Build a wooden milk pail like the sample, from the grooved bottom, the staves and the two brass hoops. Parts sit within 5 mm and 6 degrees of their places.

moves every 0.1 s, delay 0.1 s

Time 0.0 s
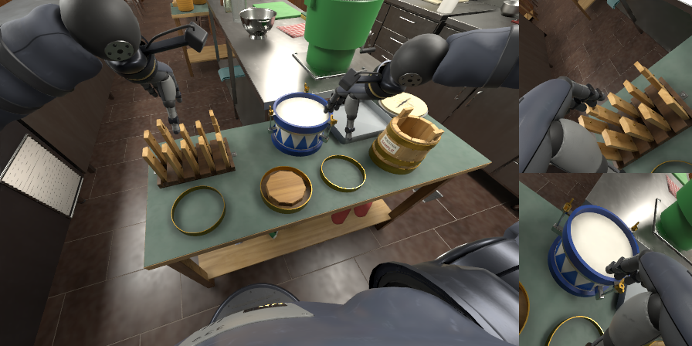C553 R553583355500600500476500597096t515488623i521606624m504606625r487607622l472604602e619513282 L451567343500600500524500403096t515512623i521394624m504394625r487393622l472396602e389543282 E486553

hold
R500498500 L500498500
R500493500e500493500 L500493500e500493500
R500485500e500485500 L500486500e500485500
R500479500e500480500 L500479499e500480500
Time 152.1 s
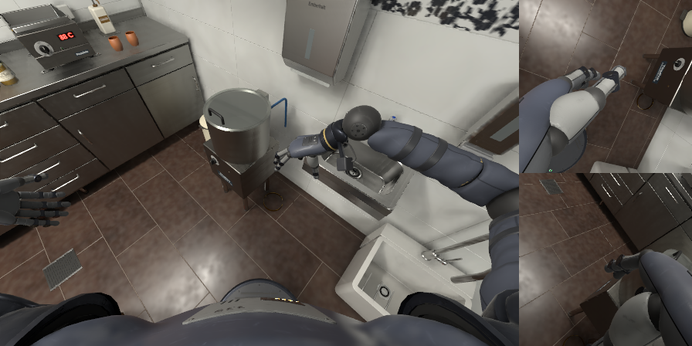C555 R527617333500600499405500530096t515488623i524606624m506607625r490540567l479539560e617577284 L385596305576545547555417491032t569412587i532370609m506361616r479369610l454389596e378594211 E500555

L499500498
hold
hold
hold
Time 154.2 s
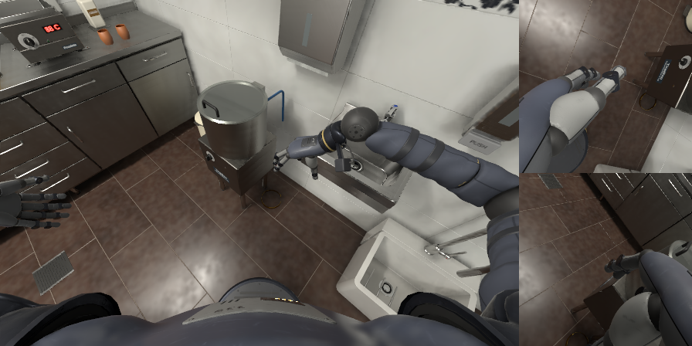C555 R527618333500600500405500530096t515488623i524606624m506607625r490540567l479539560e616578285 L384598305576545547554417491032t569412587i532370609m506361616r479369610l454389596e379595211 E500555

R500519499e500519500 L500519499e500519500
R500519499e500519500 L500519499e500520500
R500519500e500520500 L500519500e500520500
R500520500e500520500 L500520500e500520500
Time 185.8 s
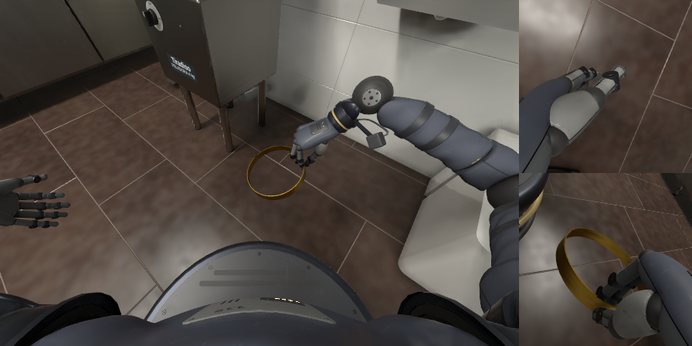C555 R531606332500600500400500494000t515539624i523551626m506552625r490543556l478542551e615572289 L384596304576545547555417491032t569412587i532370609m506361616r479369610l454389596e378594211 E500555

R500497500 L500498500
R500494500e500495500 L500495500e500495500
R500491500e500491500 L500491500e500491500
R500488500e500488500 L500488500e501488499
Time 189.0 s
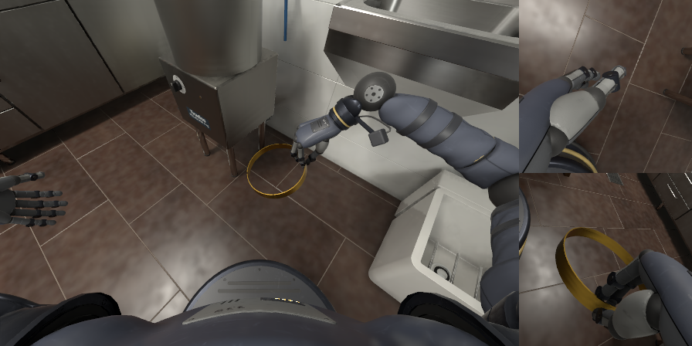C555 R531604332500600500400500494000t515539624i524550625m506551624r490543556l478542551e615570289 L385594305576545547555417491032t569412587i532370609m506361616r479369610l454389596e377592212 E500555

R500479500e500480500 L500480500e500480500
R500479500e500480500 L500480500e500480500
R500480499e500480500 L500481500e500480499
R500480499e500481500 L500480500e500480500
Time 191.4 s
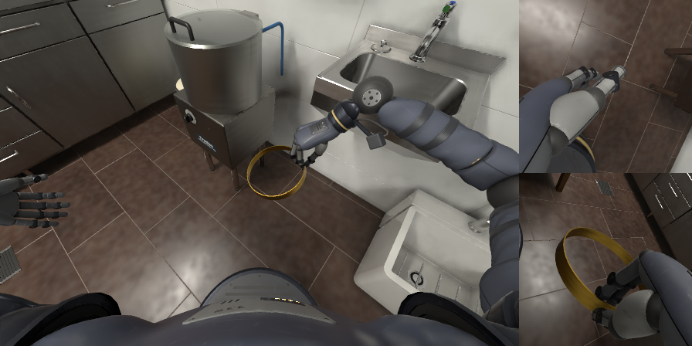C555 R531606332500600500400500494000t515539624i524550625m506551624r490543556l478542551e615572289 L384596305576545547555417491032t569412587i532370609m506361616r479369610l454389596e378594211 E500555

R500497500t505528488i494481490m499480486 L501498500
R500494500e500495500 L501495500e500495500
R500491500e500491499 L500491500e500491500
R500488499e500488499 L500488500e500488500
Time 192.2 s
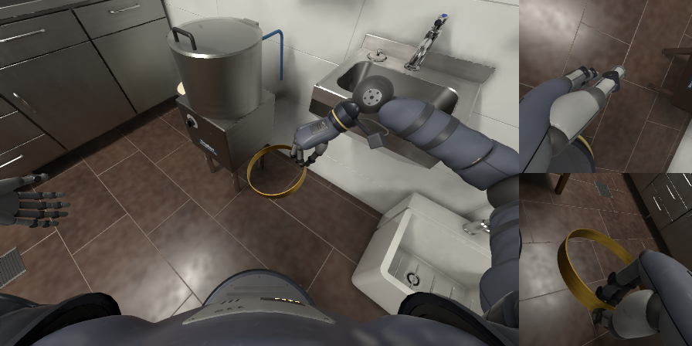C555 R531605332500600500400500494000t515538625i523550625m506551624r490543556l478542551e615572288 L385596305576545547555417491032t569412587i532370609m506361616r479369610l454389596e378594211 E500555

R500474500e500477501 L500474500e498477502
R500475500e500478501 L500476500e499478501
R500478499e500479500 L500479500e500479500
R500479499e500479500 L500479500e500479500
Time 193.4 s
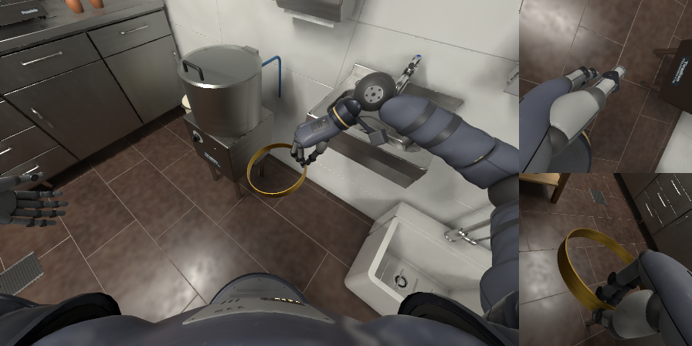C555 R531604332500600500400500494000t515538625i523551625m505551624r490543556l478542551e615572289 L385595305576545547555417491032t569412587i532370609m506361616r479369610l454389596e377593212 E500555

R500480500e500480500 L500481500e500480500
R500480500e500480500 L500480500e500480500
R500480500t504529487m499481486e500480500 L500480500e500480500
R500480500e500480500 L500480500e500480500
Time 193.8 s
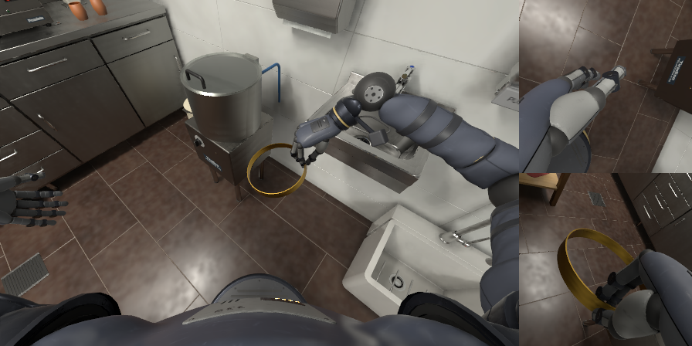C555 R531604332500600500400500494000t515538625i523550625m506551624r490543556l478542551e615572289 L384595305576545547555417491032t569412587i532370609m506361616r479369610l454389596e377593212 E500555

R500480500e500480500 L500480499e500480500
R500479500e500481500 L500480499e501480500
R500478499e500480500 L500479500e500479500
R500479499e500479500 L501479500e500479500
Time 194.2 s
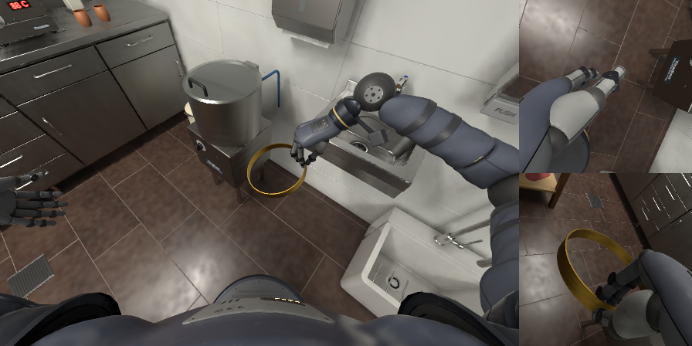C555 R531604332500600500400500494000t515538625i523550625m506551624r490543556l478542551e615572289 L384595305576545547555417491032t569412587i532370609m506361616r479369610l454389596e378593212 E500555

R500478500e500479500 L500479500e500479500
R500477500e500479500 L500478500e500479500
R500479500e500479500 L500479500e500479500
R500480500e500479500 L500480500e500480500
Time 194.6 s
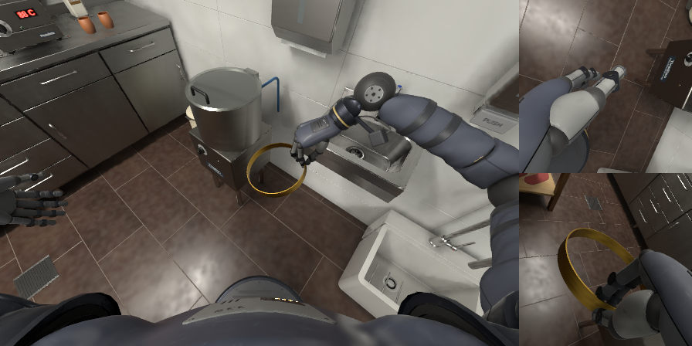C555 R531604332500600500400500494000t515538625i523550625m506551624r490543556l478542551e615572289 L385595305576545547555417491032t569412587i532370609m506361616r479369610l454389596e377593212 E500555

R500479500e500480500 L500480499e500480500
R500478500e500480500 L500479499e500480500
R500479499e500480500 L500480500e500480500
R500480499e500480499 L500481500e500480500
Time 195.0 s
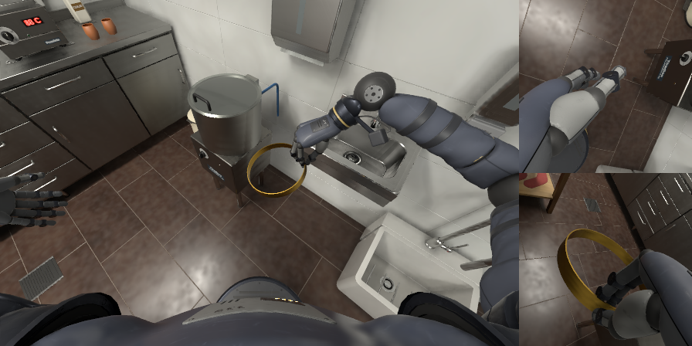C555 R531604332500600500400500494000t515538625i523550625m506551624r490543556l478542551e615571289 L384595305576545547555417491032t569412587i532370609m506361616r479369610l454389596e377593212 E500555

R500480500e500480499 L500480500e500480500
R500479500e500480500 L500479500e500480500
R500480500e500480500 L500480500e500480500
R500479500e500480500 L500480500e500480500
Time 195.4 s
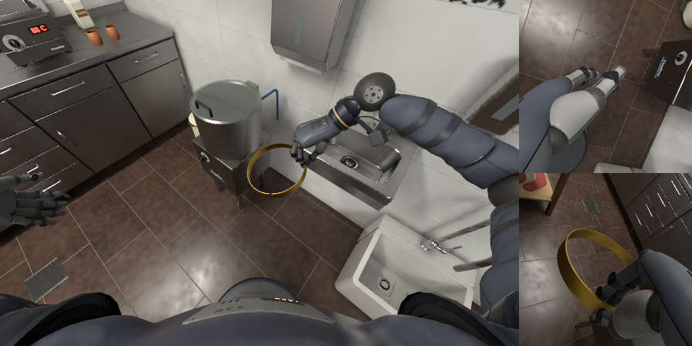C555 R531604332500600500400500494000t515538625i523550625m506551624r490543556l478542551e615572289 L384595305576545547555417491032t569412587i532370609m506361616r479369610l454389596e377593212 E500555

R500479500e500480500 L500480499e501480500
R500480499e500480499 L500481499e501480499
R500484499e500481499 L501484500e502481498
R501488500e500485499 L501488500e502485498
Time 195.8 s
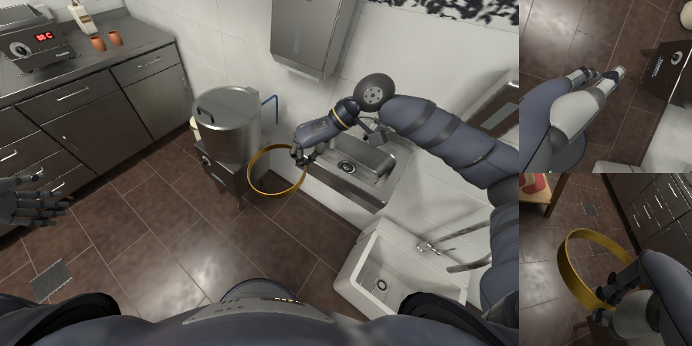C555 R531605332500600500400500494000t515538625i523550625m506551624r490543556l478542551e615572289 L385596305576545547555417491032t569412587i532370609m506361616r479369610l454389596e378594211 E500555

R501491500e500491499 L500491500e501490499
R500494500e500495500 L500495500
hold
hold
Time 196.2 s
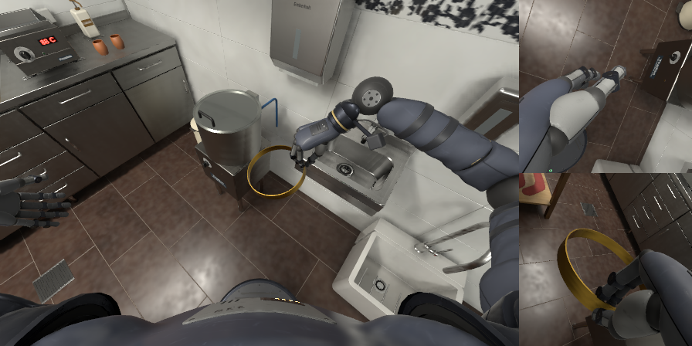C555 R531606332500600500400500494000t515538625i523550625m506551624r490543556l478542551e615572288 L385597305576545547555417491032t569412587i532370609m506361616r479369610l454389596e378594211 E500555

hold
L500498499
B495500504
B485500515
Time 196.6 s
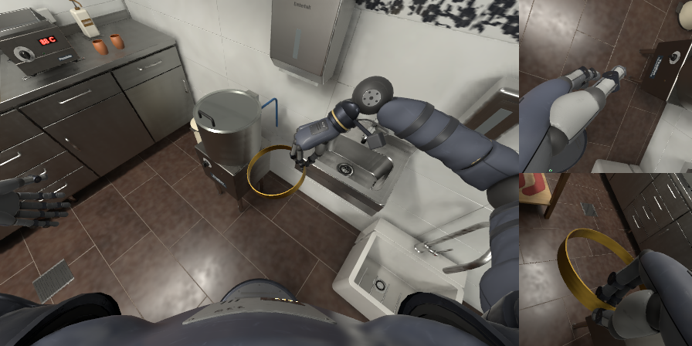C555 R531606332500600500400500494000t515538625i523551625m506551624r490543556l478542551e615572288 L385597304576545547555417491032t569412587i532370609m506361616r479369610l454389596e378594210 E500555

B473499530
R498497495 L498499494 B462498543
R497496494 L497499492 B452498552
B443497559
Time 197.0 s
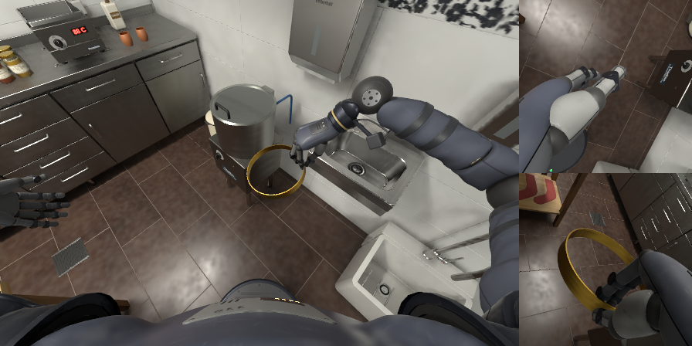C555 R531606332500600500400500494000t515538625i523551625m506551624r490543556l478542551e616572288 L384597304576545547555417491032t569412587i532370609m506361616r479369610l454389596e379594210 E500555

B438496566
B436496569
L501498498 B435496568
R500499500 B437496566
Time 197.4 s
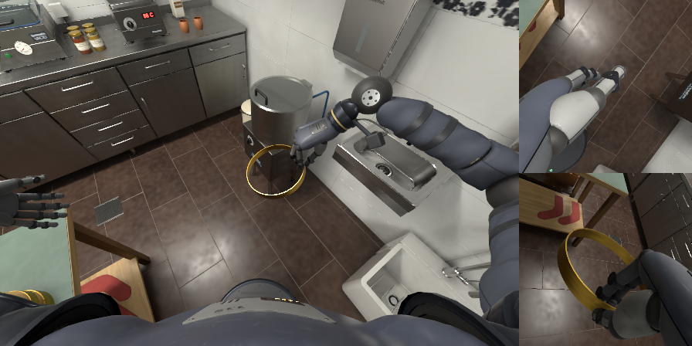C555 R531606332501600500400501494000t515538625i523551625m506551624r490543556l478542551e616572289 L384597304576545547554417491032t569412587i532370609m506361616r479369610l454389596e379594211 E500555

B442496563
L501500501 B449497554
R502500502 B457498544
B467499533
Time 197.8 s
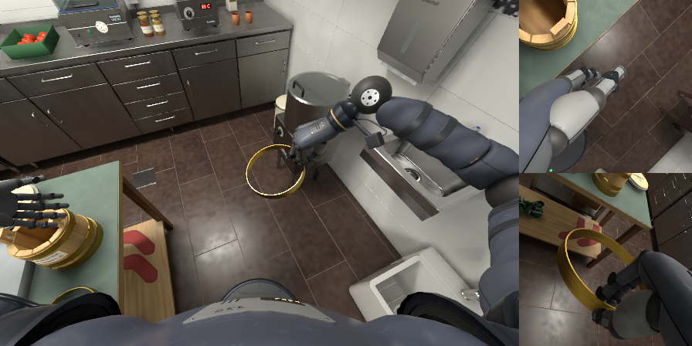C554 R531605332501600500400501494000t515538625i523550625m506551624r490543556l478542551e616572290 L384597304576544547554417491032t569412587i532370609m506361616r479369610l454389596e379594212 E500555

R503501503 L503500504 B480499522
B492499509
R501501504 B499500505
R501501504 L501501505 B501500509
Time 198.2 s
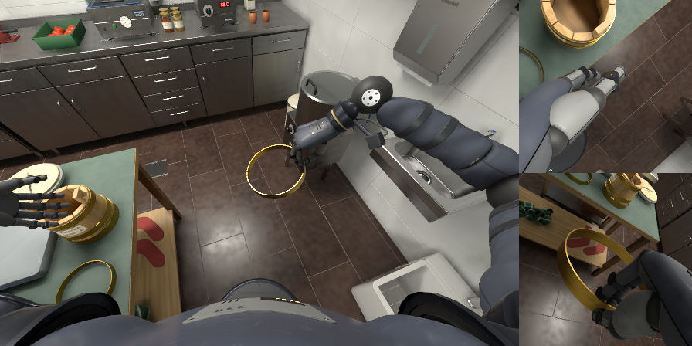C555 R531606332500600500400500494000t515538625i523550625m506551624r490543556l478542551e615572289 L384597304576545547555417491032t569412587i532370609m506361616r479369610l454389596e378594211 E500555

Ri494480489 B501500517
B500499523
L498499496 B499500529
B500500534
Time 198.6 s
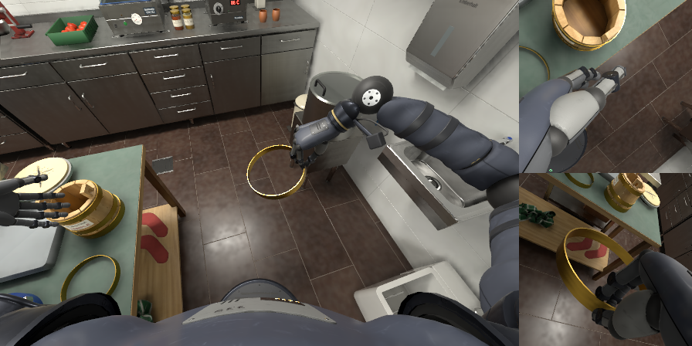C555 R531606332500600500400500494000t515538625i524550625m506551624r490543556l478542551e615572289 L384597304576545547555417491032t569412587i532370609m506361616r479369610l454389596e378594211 E500555

R499500500 B500500539
B500500545
B500500550
R499498499 B500499555
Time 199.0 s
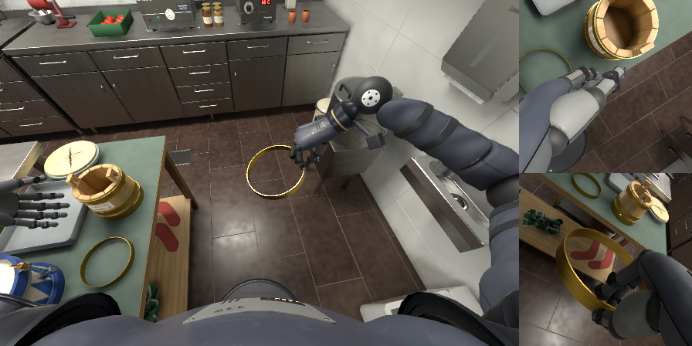C555 R531606332500600500400500494000t515538625i524550625m506551624r490543556l478542551e615572288 L384597304576545547555417491032t569412587i532370609m506361616r479369610l454389596e378594210 E500555

B500499559
L499500499 B500499564
B500499568
B500499572
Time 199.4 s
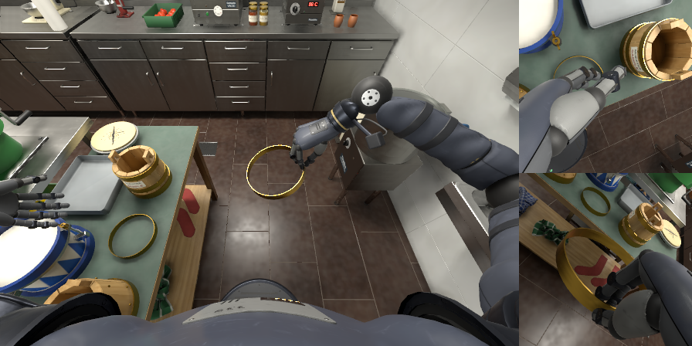C555 R531606332500600500400500494000t515538625i524550625m506551624r490543556l478542551e615572289 L384597304576545547555417491032t569412587i532370609m506361616r479369610l454389596e378594211 E500555

B501499575
B501499578
B500499580
L500499499 B500499582
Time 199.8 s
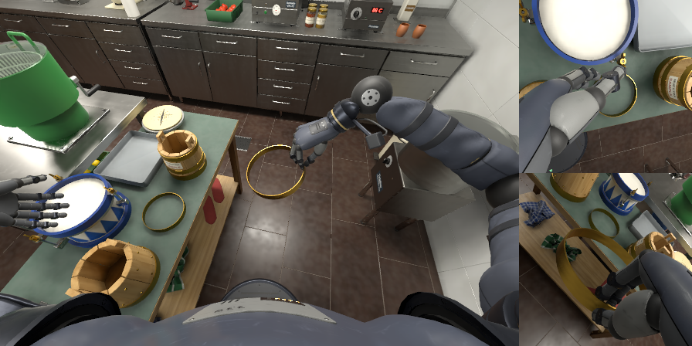C555 R531606332500600500400500494000t515538625i524550625m506551624r490543556l478542551e615572288 L384597304576545547555417491032t569412587i532370609m506361616r479369610l454389596e378594210 E500555

L500499498 B500499584
R500499499 B501499585
B501499586
B501499586
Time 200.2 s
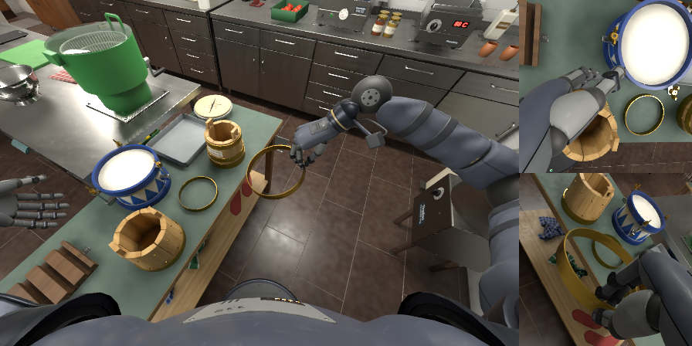C555 R531606332500600500400500494000t515538625i524550625m506551624r490543556l478542551e615572289 L384596304576545547555417491032t569412587i532370609m506361616r479369610l454389596e378594211 E500555

B500499587
B501499585
B501499584
B501499583
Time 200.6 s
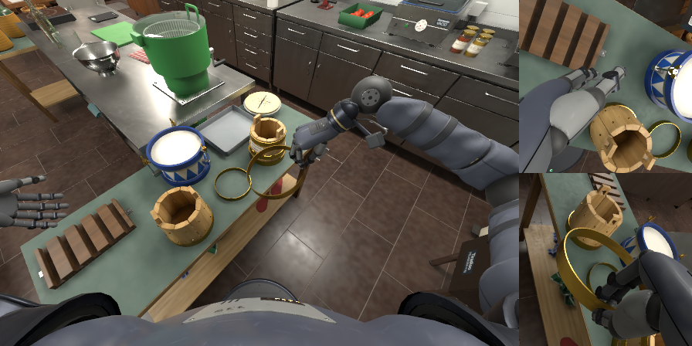C555 R531606332500600500400500494000t515538625i524550625m506551624r490543556l478542551e615572289 L384597304576545547555417491032t569412587i532370609m506361616r479369610l454389596e379594211 E500555

B500499581
B501499578
B501499574
B501499572
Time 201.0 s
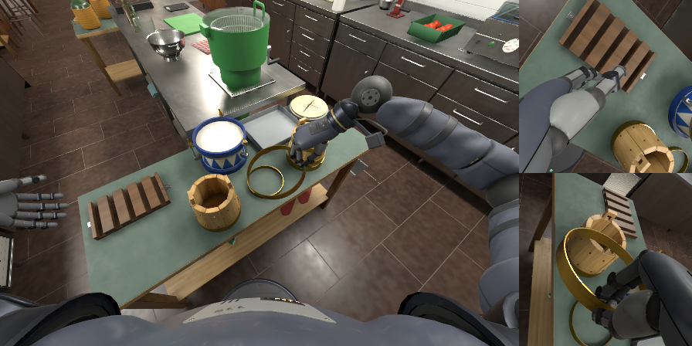C555 R531606332500600500400500494000t515538625i524550625m506551624r490543556l478542551e615572289 L384596304576545547555417491032t569412587i532370609m506361616r479369610l454389596e379594211 E500555

B501499568
L501500500 B501499564
B501499559
B501499555
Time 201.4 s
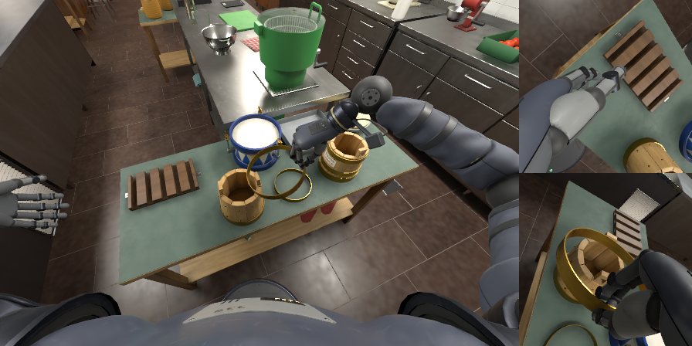C555 R531606332500600500400500494000t515538625i524550625m506551624r490543556l478542551e615572289 L384597304576545547555417491032t569412587i532370609m506361616r479369610l454389596e379594211 E500555

B501499550
B501499545
B501499539
L501499501 B501499533
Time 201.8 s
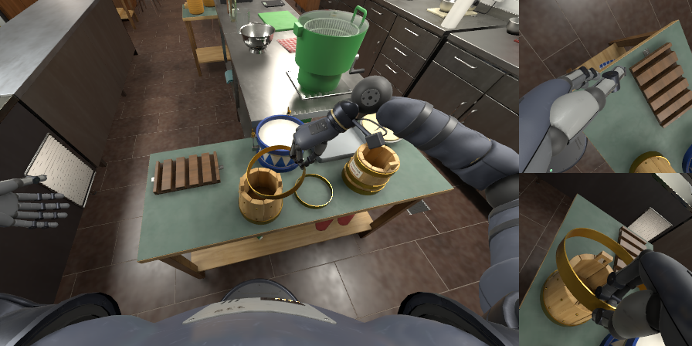C555 R531606332500600500400500494000t515538625i524550625m506551624r490543556l478542551e615572289 L384597304576545547555417491032t569412587i532370609m506361616r479369610l454389596e379594211 E500555

B500499527
R501499500 B500499521
R501499499 B501499515
R502499499 L501500500 B501499508
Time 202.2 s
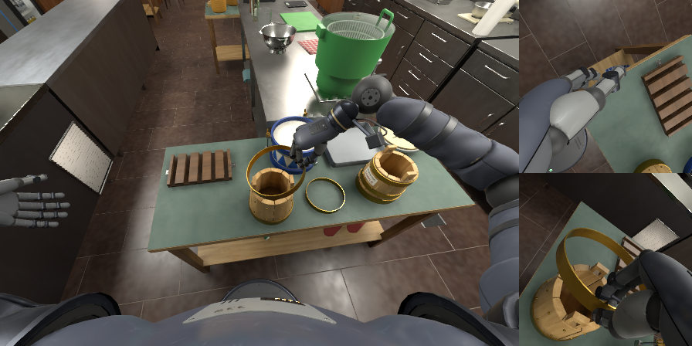C555 R531606332501600500400501494000t515538625i524550625m506551624r490543556l478542551e615572289 L384596304576545547555417491032t569412587i532370609m506361616r479369610l454389596e378594211 E500555

hold
hold
hold
hold
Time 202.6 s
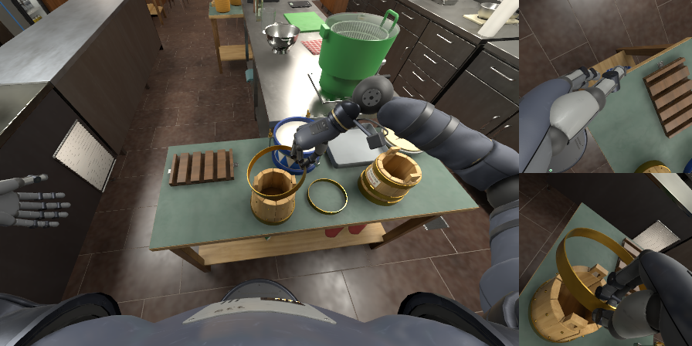C555 R531606332500600500400500494000t515538625i524550625m506551624r490543556l478542551e615572289 L385597304576545547555417491032t569412587i532370609m506361616r479369610l454389596e378594211 E500555

B500500500
B500500506
B500500518
B500500535
R498499500 L498500498 B500500550
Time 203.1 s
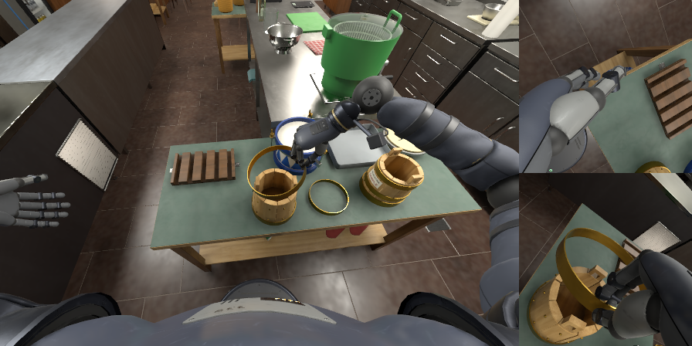C555 R531606332500600500400500494000t515538625i524550625m506551624r490543556l478542551e614572290 L384596304576545547555417491032t569412587i532370609m506361616r479369610l454389596e378594209 E500555

B500500561
B500500568
R499499499 B500500570
B501500568
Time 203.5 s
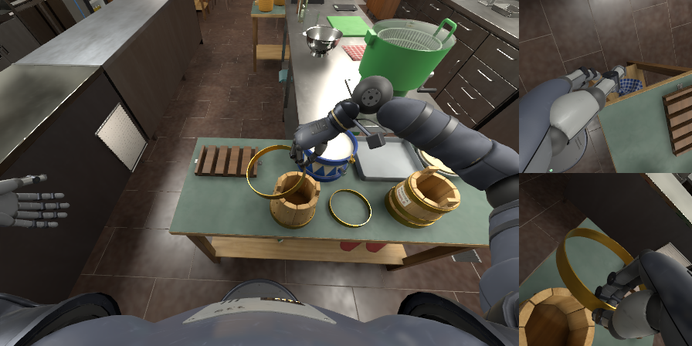C555 R531606332500600500400500494000t515538625i524550625m506551624r490543556l478542551e614572292 L384597304576545547555417491032t569412587i532370609m506361616r479369610l454389596e379594207 E500555

B501500561
B501500551
B501500537
L501500500 B501500521
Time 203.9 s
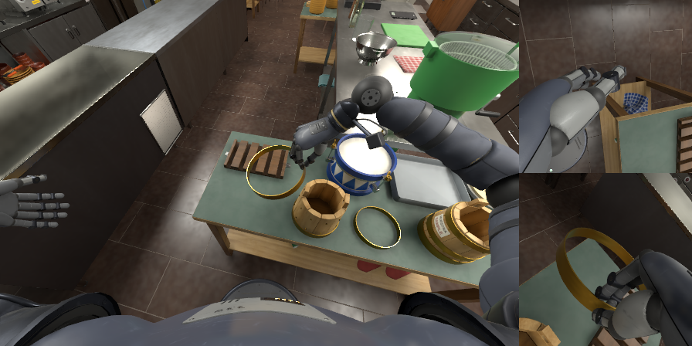C555 R531606332501600500400501494000t515538625i524550625m506551624r490543556l478542551e615572290 L384597304576545547554417491032t569412587i532370609m506361616r479369610l454389596e379594209 E500555

R502499500 L502500501
R503499500
hold
hold
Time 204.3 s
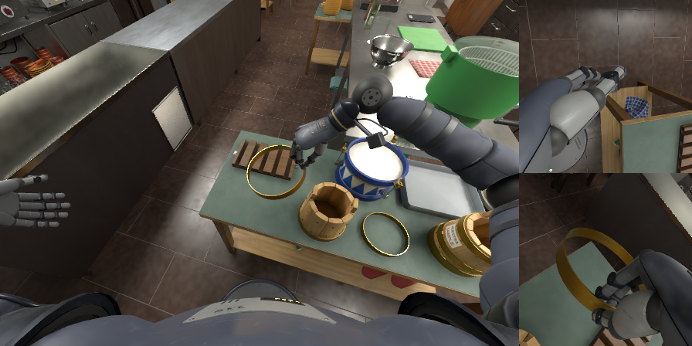C555 R531606332500600500400500494000t515538625i524550625m506551624r490543556l478542551e615572288 L384597304576545547555417491032t569412587i532370609m506361616r479369610l454389596e378594211 E500555

hold
hold
hold
hold
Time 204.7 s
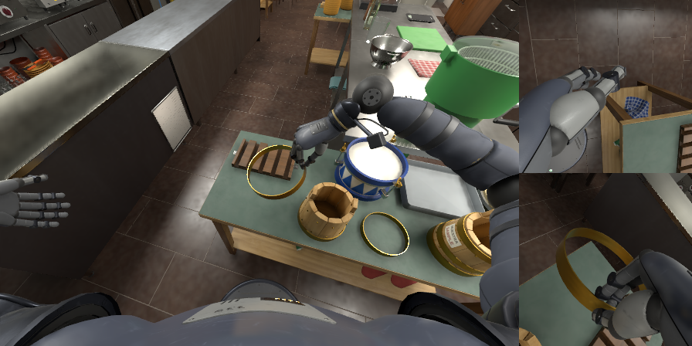C555 R531606332500600500400500494000t515538625i524550625m506551624r490543556l478542551e616572289 L385597304576545547555417491032t569412587i532370609m506361616r479369610l454389596e379594211 E500555

R496504502500499501500
R490510505500497501500
R482518510500495500500
R476523513500494500500
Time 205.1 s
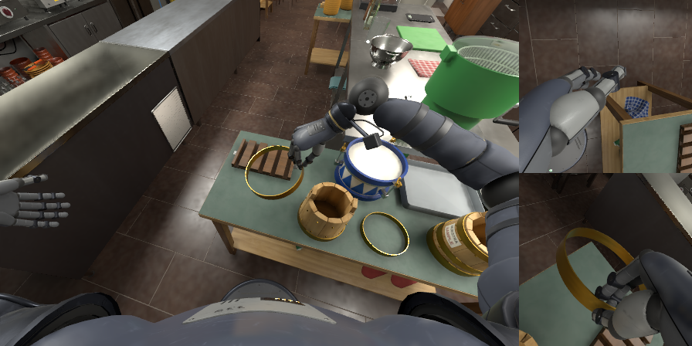C555 R528609333500600500400500491000t515538625i524550625m506551624r490543556l478542551e611575292 L384597304576545547555417491032t569412587i532370609m506361616r479369610l454389596e378594211 E500555

R473527514500494500500
R473527515500494501500
R473527514500493501500
R473527514501493501500
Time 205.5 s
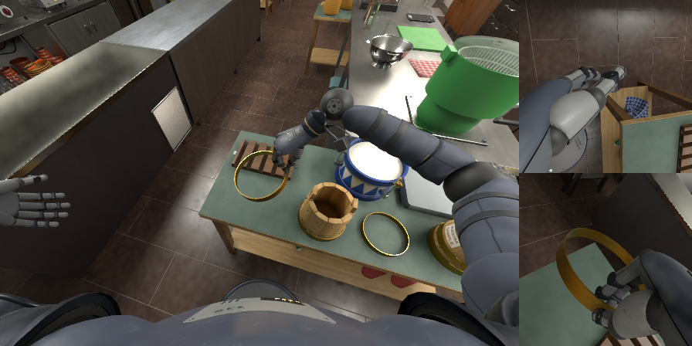C555 R517620340500600499402500482000t515538625i524550625m506551624r490543556l478542551e599581299 L384597304576545547555417491032t569412587i532370609m506361616r479369610l454389596e378594211 E500555

R474528513501494501500
R476529513501494501500
R479532511500494500500
R482534509500495500500
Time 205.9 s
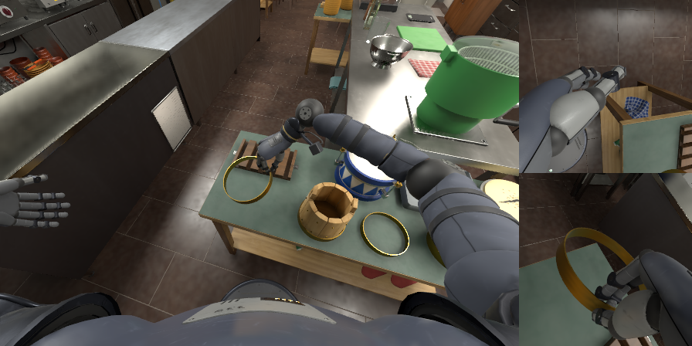C555 R506633345500600500404500472000t515538625i524550625m506551624r490543556l478542551e585586304 L384597304576545547555417491032t569412587i532370609m506361616r479369610l454389596e378594211 E500555

R486536507501497501500
R489538506501498501500
R493538504500498501500
R496536502i493479488
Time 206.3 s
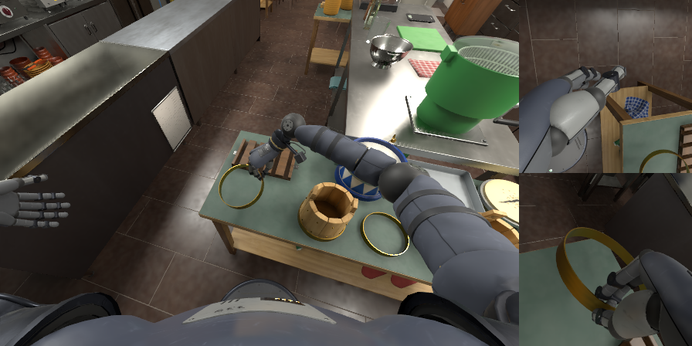C555 R500650349500600500405500467000t515538625i524550625m506551624r490543556l478542551e575592304 L384597304576545547555417491032t569412587i532370609m506361616r479369610l454389596e378594211 E500555

R498529501
R499519500501500500500
R500508500
hold
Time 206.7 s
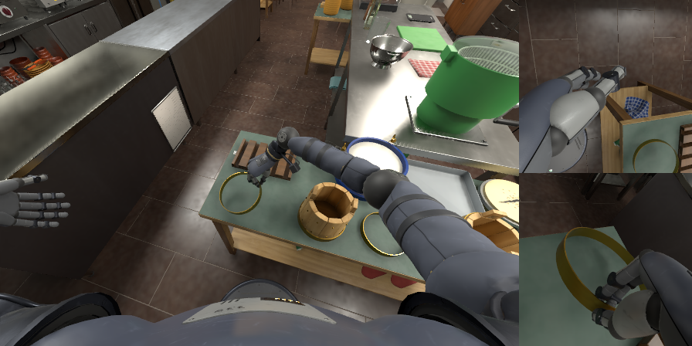C555 R499661349500600500406500467000t515538625i524550625m506551624r490543556l478542551e571595303 L384597304576545547555417491032t569412587i532370609m506361616r479369610l454389596e378594211 E500555

hold
R500499500
hold
R500502500
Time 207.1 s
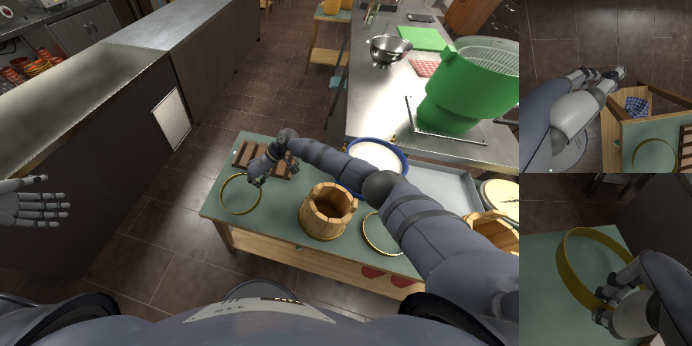C555 R499661349500600500406500467000t515538625i524550625m506551624r490543556l478542551e571595303 L384597304576545547555417491032t569412587i532370609m506361616r479369610l454389596e378594211 E500555

R500504499
R501505499
R501505500
R500505500
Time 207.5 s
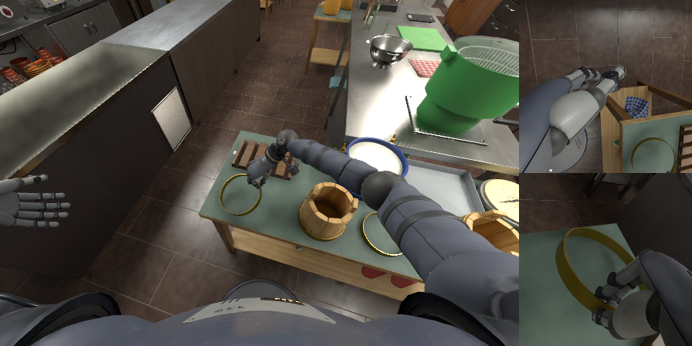C555 R499663349500600500406500467000t515538625i524550625m506551624r490543556l478542551e571596303 L384597304576545547555417491032t569412587i532370609m506361616r479369610l454389596e378594211 E500555

R500505499
R500505499
R500505500
R500505500
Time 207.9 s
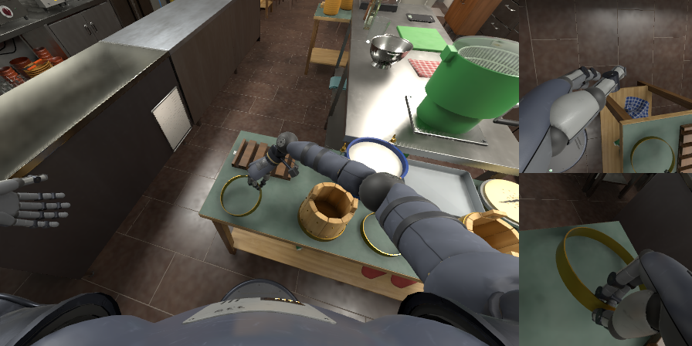C555 R499665349500600500406500467000t515538625i524550625m506551624r490543556l478542551e569596303 L384597304576545547555417491032t569412587i532370609m506361616r479369610l454389596e378594211 E500555

R500505500
R500505500
R500505500
R500505500
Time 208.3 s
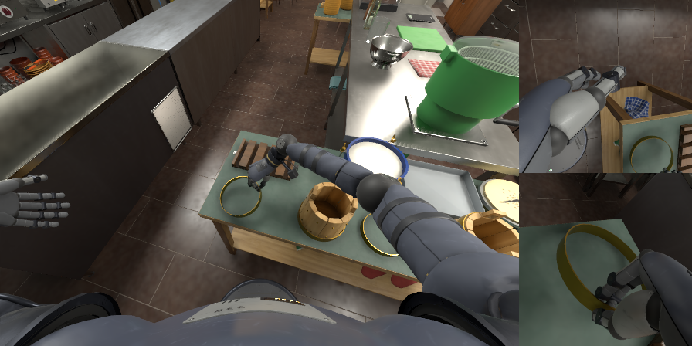C555 R499668349500600500406500467000t515538625i524550625m506551624r490543556l478542551e568597302 L384597304576545547555417491032t569412587i532370609m506361616r479369610l454389596e378594211 E500555

R500505500
R500505499
R500505499
R500505500
